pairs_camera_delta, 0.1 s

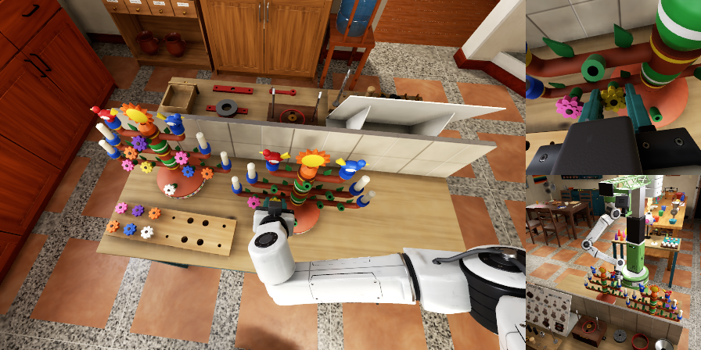R 34 83 630, 8 -31 95, 99 9 -5, 34. Base. Head 20 63. Camera 720, 0 -45 -89

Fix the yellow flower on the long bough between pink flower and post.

position x=+0 y=+0 z=+0 grip=+12 | base forward=+0 left=+0 turn_left=+0.0
